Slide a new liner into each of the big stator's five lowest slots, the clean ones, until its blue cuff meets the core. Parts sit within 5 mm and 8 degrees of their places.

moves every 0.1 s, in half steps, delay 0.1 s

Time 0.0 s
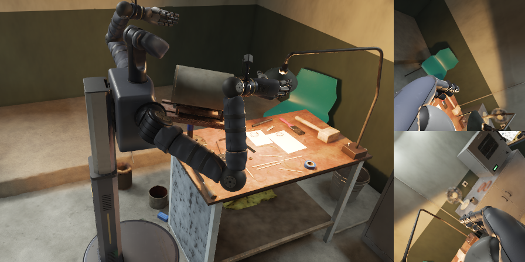C533 R583625541536510593592510463096t515488623i521606624m504606625r487607622l472604602e547692475 L483603651597505476478473406096t515512623i521394624m504394625r487393622l472396602e405649690

hold
B499500503
B498500509
B496500519
B493500529
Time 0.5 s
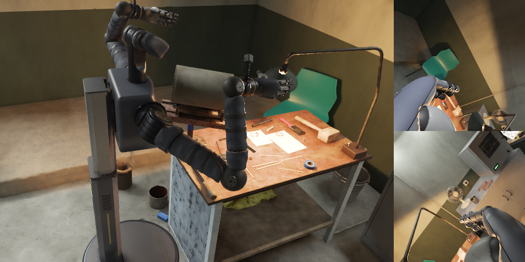C533 R583625543535510593593510464096t515488623i521606624m504606625r487607622l472604602e548692476 L481603652597505477479473406096t515512623i521394624m504394625r487393622l472396602e403649690

L496500502 B490500538
R496498502 B489500546
R498498502 B487499554
R500500502 L498500500 B485499560
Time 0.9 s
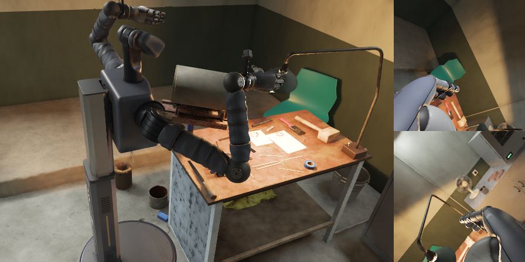C533 R580625559523510597597510476096t515488623i521606624m504606625r487607622l472604602e552692487 L465603654599505489491473404096t515512623i521394624m504394625r487393622l472396602e386649683

B484499565
B483499570
R498498500 B481499575
B480499578
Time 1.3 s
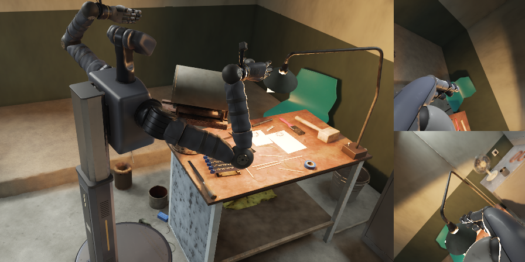C533 R570625585503510599599510496096t515488623i521606624m504606625r487607622l472604602e558692507 L438603654599505510511473404096t515512623i521394624m504394625r487393622l472396602e356649667

B480498580
L498498498 B480498581
B480498580
B481498578
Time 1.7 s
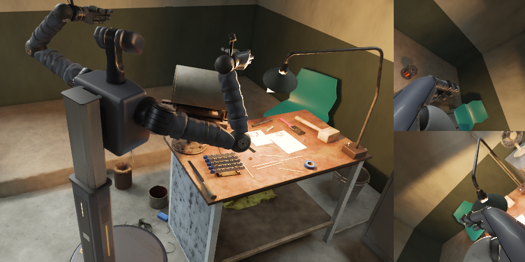C533 R552625612478510597597510521096t515488623i521606624m504606625r487607622l472604602e559692534 L407603646594505534534472410096t515512623i521394624m504394625r487393622l472396602e325649639

B482498576
B482498571
B483499566
B485499561
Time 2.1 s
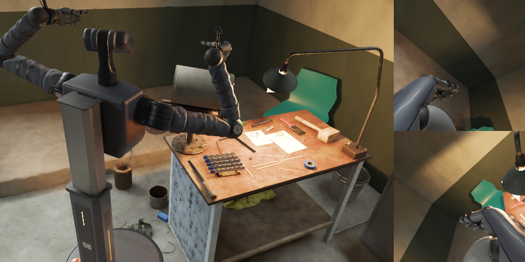C533 R529625632457510590590510542096t515488623i521606624m504606625r487607622l472604602e554692558 L380603632584505554554472420096t515512623i521394624m504394625r487393622l472396602e302649606

B487499556
L504500502 B488499549
R502502500 B490499540
B492499531
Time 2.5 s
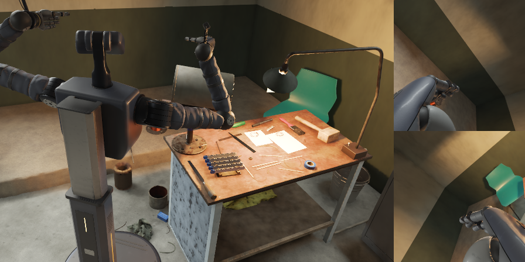C533 R511625643443510582582510556096t515488623i521606624m504606625r487607622l472604602e547692575 L364603619574505567566473430096t515512623i521394624m504394625r487393622l472396602e290649579

R504500498 B495499522
B497499513
L503500504 B498499503
B492499492
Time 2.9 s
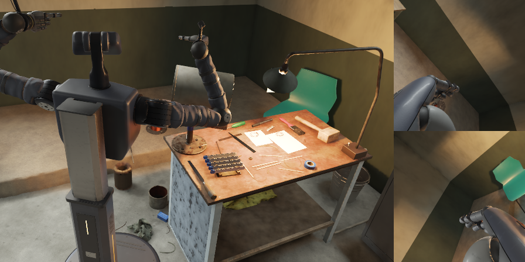C533 R505625645438509578579510561096t515488623i521606624m504606625r487607622l472604602e544692581 L359603614570505571570473434096t515512623i521394624m504394625r487393622l472396602e287649567

L502500500 B482500478
R501498490 B471501461
B461502447
R504496486 L501496488 B452502438
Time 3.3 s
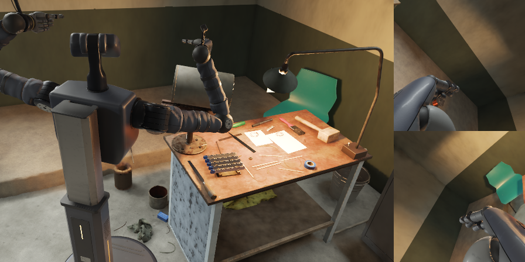C533 R511625630444510582583510555096t515488623i521606624m504606625r487607622l472604602e544693567 L363604610575505566565472429096t515512623i521394624m504394625r487393622l472396602e287649567

L501498494 B446503431
B442504424
R496498498 B440505422
L498500498 B441505424
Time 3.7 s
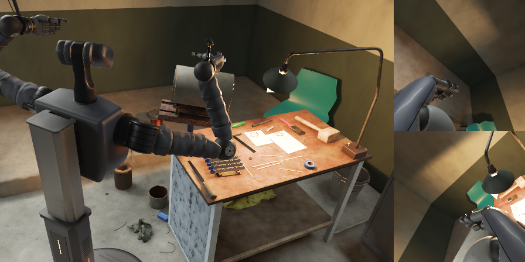C533 R523625585462510592592510537096t515488623i521606624m504606625r487607622l472604602e543693520 L374603596587505549549473417096t515512623i521394624m504394625r487393622l472396602e290649570

B443505429
B447504435
L497502506 B454503445
B463503455
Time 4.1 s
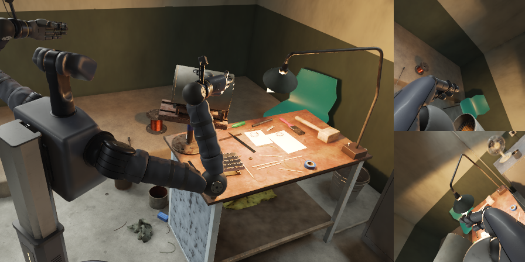C533 R524625538483509598598510516096t515488623i521606624m504606625r487607622l472604602e530693469 L382603580595505530530473409096t515512623i521394624m504394625r487393622l472396602e294649573

R501502510 B473502467
B484502482
L503502506 B494501495
R503502510 B500501495
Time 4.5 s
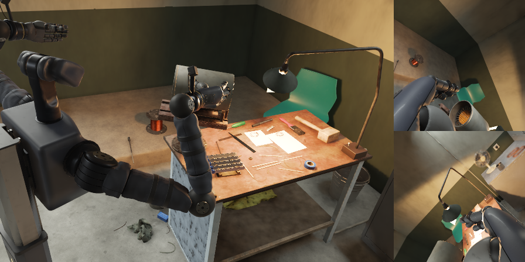C533 R522624519491509599599510508096t515488623i521606624m504606625r487607622l472604602e519692445 L383603573598505521522473406096t515512623i521394624m504394625r487393622l472396602e296649574

B501501487
B500501476
R501500492 B500501466
L501498494 B500501458
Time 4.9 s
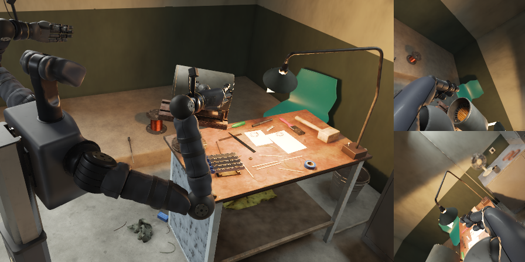C533 R524625514496510599599510503096t515488623i521606624m504606625r487607622l472604602e518692441 L388603574598505517518472406096t515512623i521394624m504394625r487393622l472396602e300649577

B500501451
R502500500 B500501445
L502500502 B500501440
B500501434
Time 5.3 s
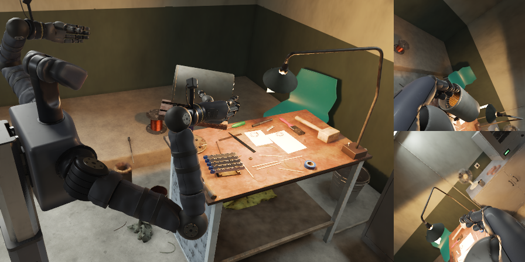C533 R529625492511510599599510488096t515488623i521606624m504606625r487607622l472604602e512693422 L404603573600505501503472404096t515512623i521394624m504394625r487393622l472396602e316649589

B500501429
B500501424
B501501422
R500500500 L500500500 B501501420
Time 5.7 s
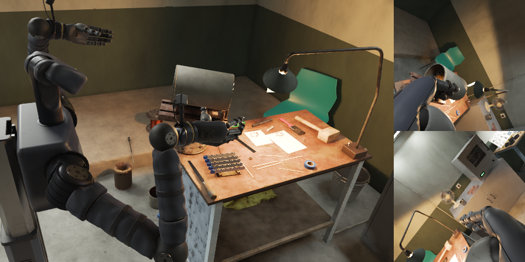C533 R529625460533510594594510466096t515488623i521606624m504606625r487607622l472604602e498692396 L425603566598505479481473406096t515512623i521394624m504394625r487393622l472396602e342649601

B500501419
B500501418
B501501420
B501502422
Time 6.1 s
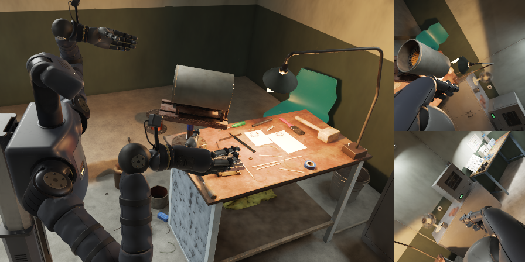C533 R522625425555510583582510444096t515488623i521606624m504606625r487607622l472604602e476693371 L447603554590505456459473413096t515512623i521394624m504394625r487393622l472396602e375649608

B501502424
B501502428
B501502433
B500502439
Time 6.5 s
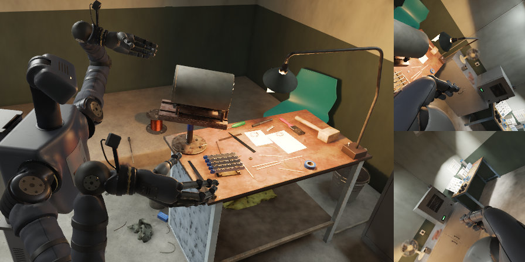C533 R508625396572510568568510427096t515488623i521606624m504606625r487607622l472604602e450693354 L464603539577505437440473425096t515512623i521394624m504394625r487393622l472396602e407649608

B501502446
B501502453
R502500502 L500500502 B501502459
R502500502 B501502467
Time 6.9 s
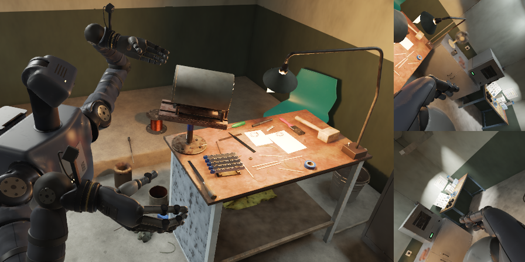C533 R493625378582510556555510417096t515488623i521606624m504606625r487607622l472604602e429693345 L473603525566505425429473435096t515512623i521394624m504394625r487393622l472396602e429649602

R502500502 L498500502 B501502477
B500502484
hold
R500498502
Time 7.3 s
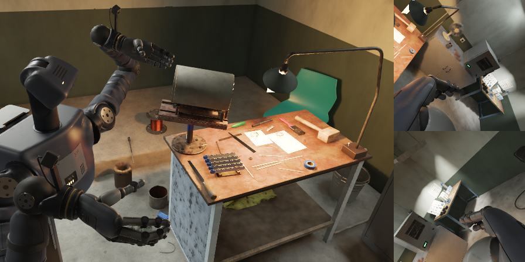C533 R487625371586510550549510414096t515488623i521606624m504606625r487607622l472604602e419693342 L477603520561505421425473440096t515512623i521394624m504394625r487393622l472396602e439649599

hold
hold
L500500500
hold
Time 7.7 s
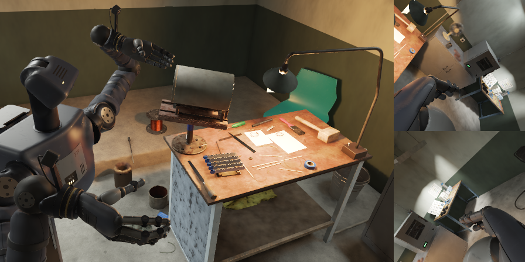C533 R488625372586510551550510414096t515488623i521606624m504606625r487607622l472604602e419692342 L477603520561505421425473440096t515512623i521394624m504394625r487393622l472396602e439649599

hold
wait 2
L524512499484498512500t500493501i500507501m500507500r500508500l500505503 B500500500
L551524496469496524500t500489501i500512501m500512500r500512500l500509505
L573536493457494535500t500488501i500513501m500512500r500512500l500509504
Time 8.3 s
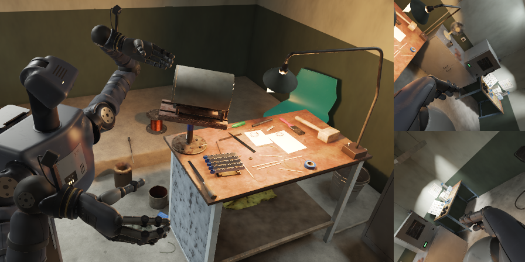C533 R488625372586509551550510414096t515488623i521606624m504606625r487607622l472604602e419692342 L478604520562504421426467441096t515511624i521396625m504395625r487395622l472397603e440649599

L588544492446492544500t500488500i500511500m500512500r500512500l501510504
L591548495442492547500t500488500i500511500m500512500r500512500l501508503
L589548495442492545500t500488500i500511500m500512500r500512500l500513502
L585548494442490543500t500487500i500511500m500512500r500512500l500514501
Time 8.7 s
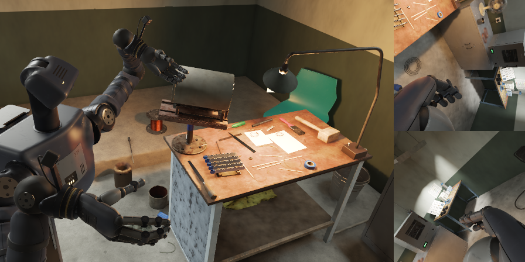C533 R488625372586510551550510414096t515488623i521606624m504606625r487607622l472604602e419692342 L497613518566495425446427458067t515495624i521413626m504412625r488412622l472409608e445653598

L585550496440490543500t500489500i500512500m500512500r500512500l500511500
L583552498440490543500t500490500i500512500m500512500r500512500l500509499
L581552500440490543500t500491500i500513500m500512500r500512500l500510500
L579554499440490543500t500491500i500506500m500510500r500507500l500510500
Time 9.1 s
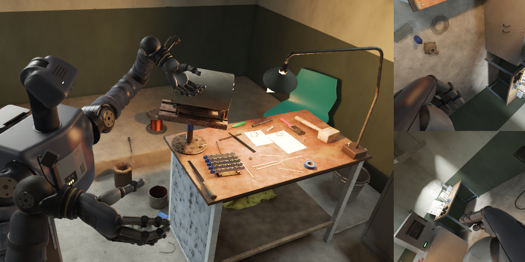C533 R488625372586510551550510414096t515488623i521606624m504606625r487607622l472604602e419692342 L516624518574487435477403494038t515481624i521428626m504427625r488427622l473425609e450659597

L574556501439490541500t500491500i500506500m500505500r500505500l500505500
L570556504439490539500t500496500m500503500r500503500l500503500
L568558506437488537500t500500499i500502500
L563562510437486537500t501491497i500506498m500504499
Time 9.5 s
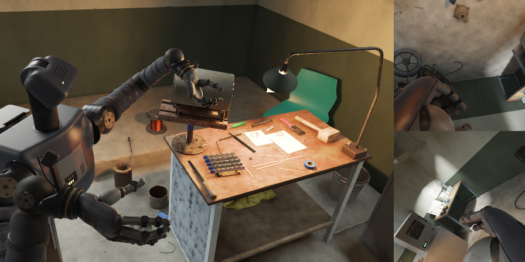C533 R488625372586510551550510414096t515488623i521606624m504606625r487607622l472604602e419692342 L533636518584485448507408538020t515471625i521436626m504436625r488435622l472433609e452666597

L559562511437486535500t500498500i500501500m500501500e502554496
L555564513436484533500t500492498i500505498m500502499e501558494
L548566516436484533500t501484495i500508497m500504498e495564493
L544568519436482531500t500502501i500498500m500499500
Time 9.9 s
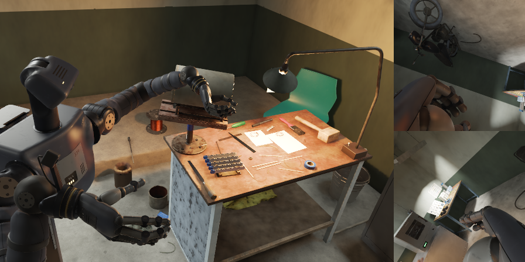C533 R488625372586510551550510414096t515488623i521606624m504606625r487607622l472604602e419692342 L547650521593488465522441578013t515467623i521440625m504439625r488436622l472434609e453678596

L540568523436480529500
L533570524436480529500i500493502
L531572528436478529500
L526574531436476527500
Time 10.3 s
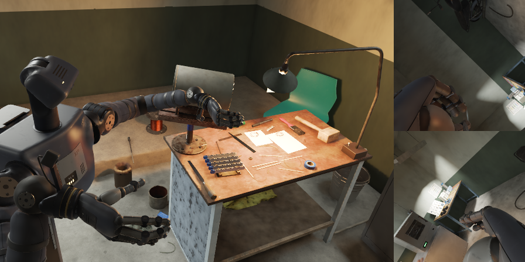C533 R488625372586510551550510414096t515488623i521606624m504606625r487607622l472604602e419692342 L556665527598498483517491598014t515467624i521438625m504438625r488436622l472434609e451694593

L522574537434476526500
L517576540435476524500
L515578542435474522500
L511580546435472522500
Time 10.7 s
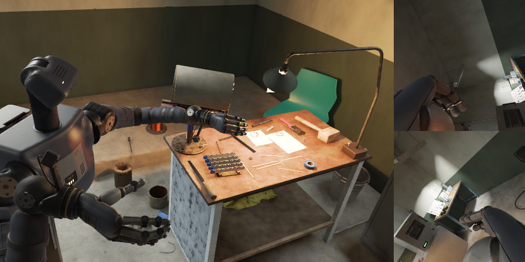C533 R488625372586510551550510414096t515488623i521606624m504606625r487607622l472604602e419692342 L561683535599514498496540591016t515468624i521437625m504438625r488436622l472434609e444706590

L506580549435472520500
L504580553435468518500
L502582553437466519500e487522492
L499582554440464517500e488534484
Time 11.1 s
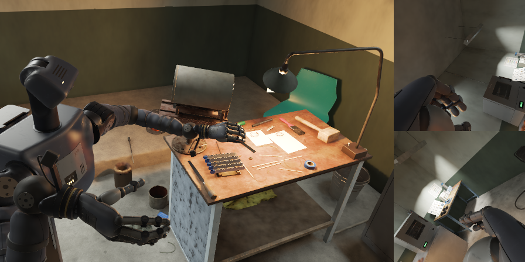C533 R488625372586510551550510414096t515488623i521606624m504606625r487607622l472604602e419692342 L563701546595532508470576557016t515468624i521437625m504438625r488436622l472434609e439705593

L497580556440460515500e487546476
L493578556440458515500e487552470
L491576555440458515500e490554465
L491576559442456513500e493556459
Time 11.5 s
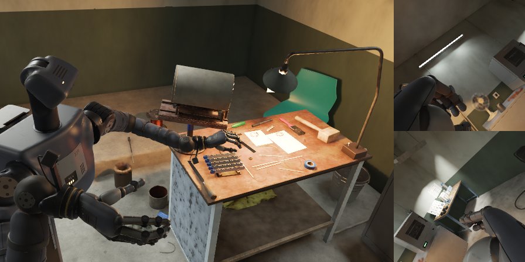C533 R488625372586510551550510414096t515488623i521606624m504606625r487607622l472604602e419692342 L562720558586549515450586506016t515468624i521437625m504438625r488436622l472434609e436714588

L491576561444452511500e497554455
L490574565446450510500e504550454
L490572569446450510500e509544455
L487568577448448510500e515538456
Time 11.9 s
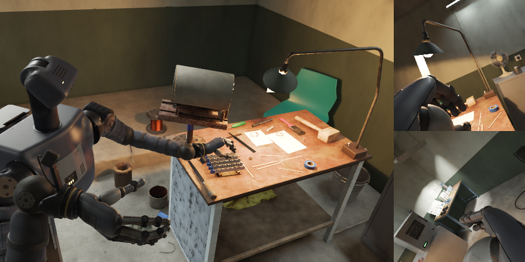C533 R488625372586510551550510414096t515488623i521606624m504606625r487607622l472604602e419692342 L560737572575564519450572452016t515468624i521437625m504438625r488436622l472434609e435726578

L486564583450446510500e523530458
L485560589450446510500e532520466
L486554599452444510500e544510473
L487546611454444513500e556496483
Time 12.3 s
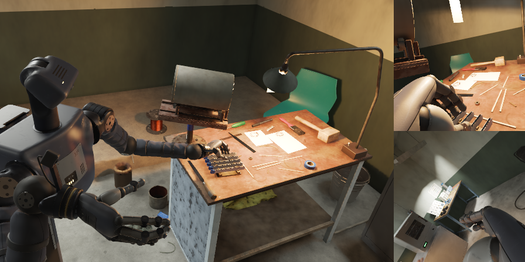C533 R488625372586510551550510414096t515488623i521606624m504606625r487607622l472604602e419692342 L556752590561577518473542413016t515468624i521437625m504438625r488436622l472434609e440733569

L486538619456446515500e567480494
L487522611462456514500e564468504
L487510593473466511500e557462509
L490504567481476508500e543466509
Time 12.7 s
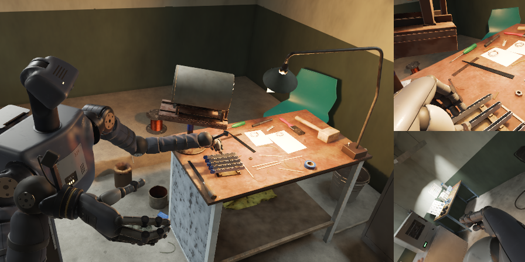C533 R488625372586510551550510414096t515488623i521606624m504606625r487607622l472604602e419692342 L553761614547587512507510401016t515468624i521437625m504438625r488436622l472434609e453729568

L495500544489486507500
L498498520496494503500
L499498506
hold
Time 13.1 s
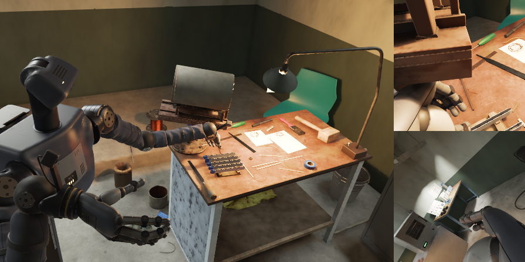C533 R488625372586510551550510414096t515488623i521606624m504606625r487607622l472604602e419692342 L551762625542591508519500402016t515468624i521437625m504438625r488436622l472434609e460723569

hold
L516514498
L532530498
L529538497
L512540499
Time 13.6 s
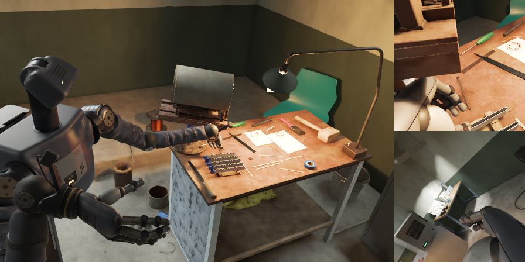C533 R488625372586509551550510414096t515488623i521606624m504606625r487607622l472604602e419692342 L555765625542591508520500402016t515468624i521437625m504438625r488436622l472434609e464722567

L504538500
L502536502
L502528500
L504520498
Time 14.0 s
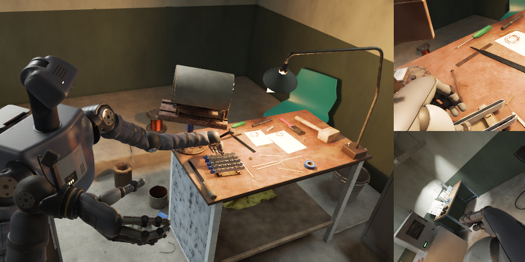C533 R488625372586510551550510414096t515488623i521606624m504606625r487607622l472604602e419692342 L557774625541591508519500402016t515468624i521437625m504438625r488436622l472434609e467722565

hold
hold
hold
Lt500495500i500504500m500504500r500505500l500506500
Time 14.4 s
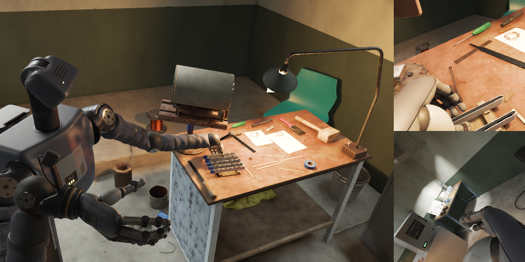C533 R488625372586510551550510414096t515488623i521606624m504606625r487607622l472604602e419692342 L557776625542591508519500402016t515468624i521437625m504438625r488436622l472434609e468721564

hold
Lt500495500i500504500m500505500r500505500l500506500
Lt500496500i500504500m500505500r500505500l500506500
Lt500496500i500504500m500505500r500505500l500506500
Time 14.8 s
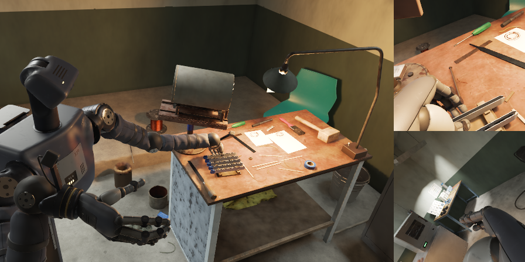C533 R488625372586510551550510414096t515488623i521606624m504606625r487607622l472604602e419692342 L557776625542591508519500402008t515464624i521441625m504442625r488441622l472440609e468721564

Lt499500500i500505500m500502500r500506500l501505500
Lt500496498i500501499
Lt501490497i500503499m500502499r500502499
Lt501484494i499504497m500503498r500503499
